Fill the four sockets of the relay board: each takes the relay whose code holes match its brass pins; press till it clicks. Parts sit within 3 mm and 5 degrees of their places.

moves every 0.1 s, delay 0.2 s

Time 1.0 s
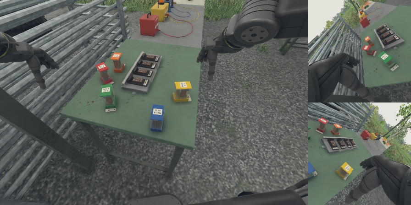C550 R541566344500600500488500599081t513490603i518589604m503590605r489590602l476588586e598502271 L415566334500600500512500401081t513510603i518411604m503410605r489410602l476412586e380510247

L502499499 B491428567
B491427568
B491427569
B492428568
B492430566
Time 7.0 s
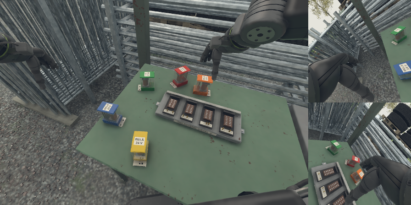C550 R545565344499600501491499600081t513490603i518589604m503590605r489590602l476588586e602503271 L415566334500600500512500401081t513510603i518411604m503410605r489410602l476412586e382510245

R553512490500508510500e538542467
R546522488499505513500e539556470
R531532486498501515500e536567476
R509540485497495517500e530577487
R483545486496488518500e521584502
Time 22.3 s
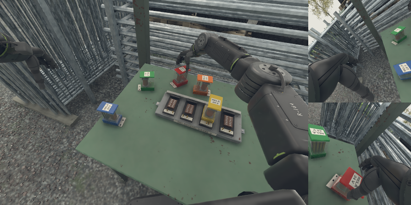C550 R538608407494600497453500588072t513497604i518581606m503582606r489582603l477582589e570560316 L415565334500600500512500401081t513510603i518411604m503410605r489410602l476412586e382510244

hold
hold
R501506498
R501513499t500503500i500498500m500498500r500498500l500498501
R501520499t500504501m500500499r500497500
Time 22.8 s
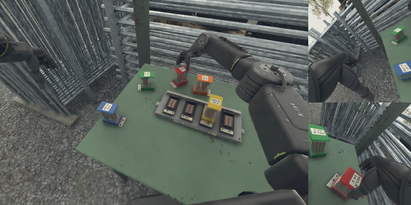C550 R538608407494600497453500588072t513497604i518581606m503582606r489582603l477582589e570560316 L415565334500600500512500401081t513510603i518411604m503410605r489410602l476412586e382510244

R500521499t500513501i500494501m500497500r500495500l500496502
R500518498t500504500i500497500m500496500r500497500
R500514498t500507499i500492499m500491500r500493500l500492502
R501508498t500506499i500492499m500488500r500489500l500488501
Rt500509500i500490500m500488500r500489500l500488500
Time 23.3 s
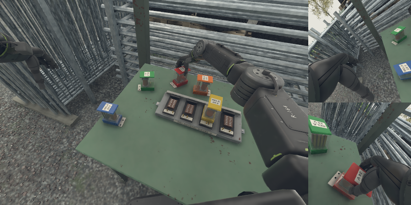C550 R538616407494600497452500588059t513506605i518576606m503579605r489577602l477578590e568564316 L415565334500600500512500401081t513510603i518411604m503410605r489410602l476412586e382510244

Rt500502500i500499500m500498500r500495500l500497500
Rt501515499i500494500m500500499
Rt502529494i500488498m500497499r500497499l500502500
Rt502535491i500483498m500494499r501495499l500498500
R500493498t502533491m500493499
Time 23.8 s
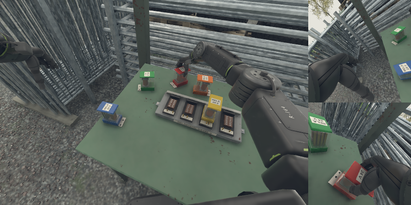C550 R538618407494600497453500588047t513509605i518569605m503569605r489569603l477569592e567565316 L415565334500600500512500401081t513510603i518411604m503410605r489410602l476412586e382510244

R500483498t502535490i499480496m501489498l500497500
R500465498500499500500i499479496e506481501
R501446495500497500500l501497500e511471499
R501432485500492500500t500535489m500490498l501497500
R502428471500486500500
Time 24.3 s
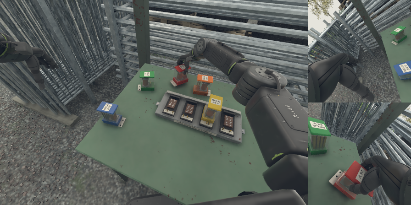C551 R538612407494600497452500588045t514511605i517569605m503569605r490568602l477568592e569563316 L415565333500600500512500401081t513510603i518411604m503410605r489410602l476412586e382510243

R503437455500481500500
R504452439500478500500
R505468427500477501500e558492468
R506480420499477501500e555496464
R506490417499477501500e550498462
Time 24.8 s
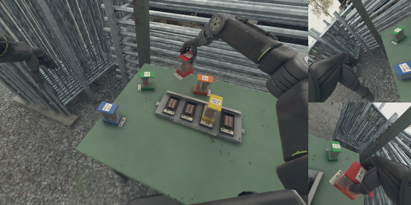C550 R539588392495600496434500575045t514511605i517569605m503568605r490568602l477567591e585551311 L415565333500600500512500401081t513510603i518411604m503410605r489410602l476412586e382510244

R505497417499477500500
R505507421499477500500t499534489m501491498
R504522427498479500500
R504535443498483501500
R502542465498489501500
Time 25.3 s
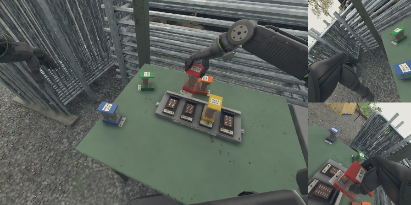C550 R541585362497600496415499553045t514511605i517569605m503568605r490568602l477567591e606551294 L415565334500600500512500401081t513510603i518411604m503410605r489410602l476412586e382510244

R501538483
R500530494499498500500
R500518497
R500508498
hold
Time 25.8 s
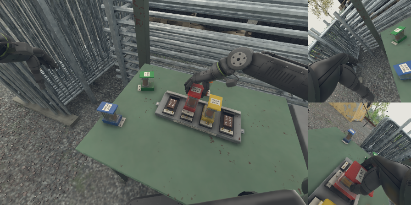C550 R541602347497600494408499539045t514511604i517568605m503568605r490568602l477567591e612557286 L415565334500600500512500401081t513510603i518411604m503410605r489410602l476412586e382510244

Rt498535490i500480496
hold
hold
hold
Rt499534491i500482497
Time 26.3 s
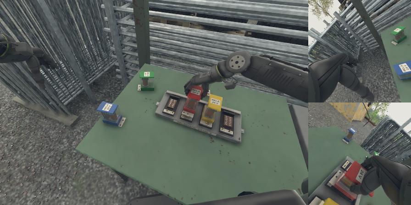C550 R542603347497600494408500539045t513511605i517568605m503568605r490568602l477567591e613557286 L415565334500600500512500401081t513510603i518411604m503410605r489410602l476412586e382510244

R499498499
hold
R499498500t500533491m500492499r500496500
hold
hold
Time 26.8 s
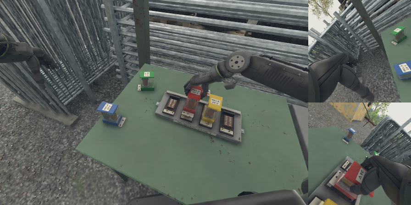C550 R541603347497600494408500539045t512510605i518568605m503568605r490568602l477567591e612558286 L415565334500600500512500401081t513510603i518411604m503410605r489410602l476412586e382510244

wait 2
R499499498499499500500
R499501498
R499504499499499499500
R499505499
R500505499
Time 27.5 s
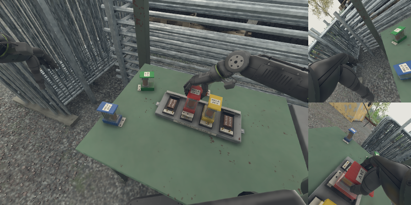C550 R541604348497600493408500538045t512510605i518568605m503568605r489568602l477567591e612558287 L415565334500600500512500401081t513510603i518411604m503410605r489410602l476412586e382510244

R500505498500500500500t501534491l500497501
R500505498
R500505499
R500505499l500498500
R500505499e498499503
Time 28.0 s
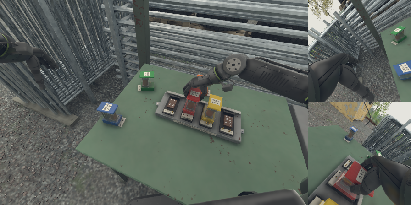C550 R541606347498600492407501538045t512510605i518568605m503568605r489568603l477568592e612559287 L415565334500600500512500401081t513510603i518411604m503410605r489410602l476412586e382510244

R500506499
R500505499
R500505499
R500506499
R500508499
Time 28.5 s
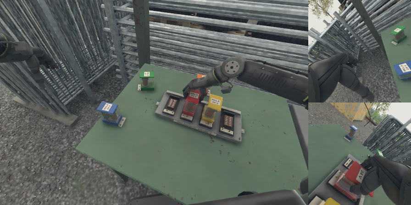C550 R541609348497600492407501538045t512510605i518568605m503568605r489568603l477568592e612559287 L415565334500600500512500401081t513510603i518411604m503410605r489410602l476412586e382510244

R500510499
R500512499t501535490r500495499
R500498500
R500497500t503536489i500481496m500492498
R500498500
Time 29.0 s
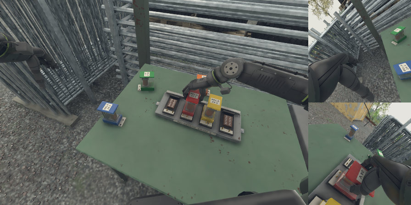C550 R541610349497600493408500538045t512510604i518567605m503568605r489568602l477568592e611559288 L415565334500600500512500401081t513510603i518411604m503410605r489410602l476412586e382510246

hold
hold
hold
R500496499
R500494499
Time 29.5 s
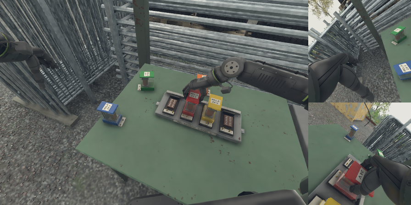C550 R541609348498600492407501538045t513510605i518567605m503568605r489568602l477567592e611559288 L415565334500600500512500401081t513510603i518411604m503410605r489410602l476412586e382510245

hold
Rt501535490i499482497
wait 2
R499497499t500518497i500491499m500496499r500498500l500499500
Rt501500500i501500500m500499500r500499500l500499500
Rt500499500i500501500m500501500r500501500l500501500
R500496499t500499500i500502500m500502500r500502500l500502500
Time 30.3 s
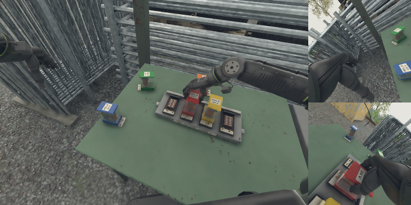C550 R541609347498600492407501538046t513510605i517568605m503568605r489568602l477568592e612559287 L415565334500600500512500401081t513510603i518411604m503410605r489410602l476412586e382510244

R500496498t500499500i500502500m500503500r500503500l500503500
R500494498t500499500i500503500m500503500r500503500l500503500
R500487499t500492499i500508500m500508500r500508500l500505500
R498478501t500489499i500512500m500513500r500512500l500509498
R488468510500502500500t500491500m500510500l500508498
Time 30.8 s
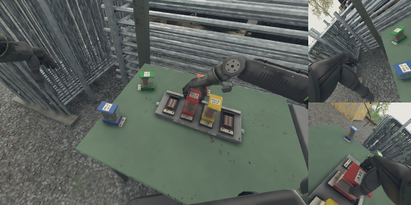C550 R541607348497600492408500538053t513506605i518571605m503572605r489572602l477571592e612558287 L415565334500600500512500401081t513510603i518411604m503410605r489410602l476412586e382510244

R475464521500505500500t500496500i500504500m500504500r500505500l500506498
R462472533500516500500l500504498
R452484541500526500500l500502499e465488538
R447496546501535500500t500501500e459490539 Le500501501
R446503547502539500500e453490540
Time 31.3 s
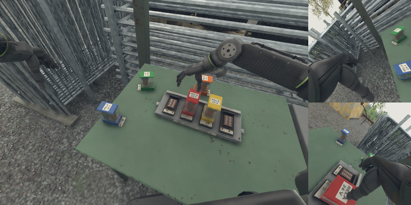C550 R533596356497600492412501547073t513496604i518582606m503582605r489583602l477581589e607556294 L415565334500600500512500401081t513510603i518411604m503410605r489410602l476412586e382510244

R446506546502540500500
R446507546502541500500
R446507546503541500500
R446508547503541500500
R446510547503538499500
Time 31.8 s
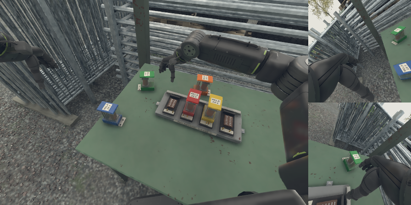C550 R511597376494600494450502586072t513497604i518582606m503582605r489583602l477581589e587552310 L415565334500600500512500401081t513510603i518411604m503410605r489410602l476412586e382510244

R448513545502534499500
R458518535502525499500
R470521524
R485520513502506500500
R495518505
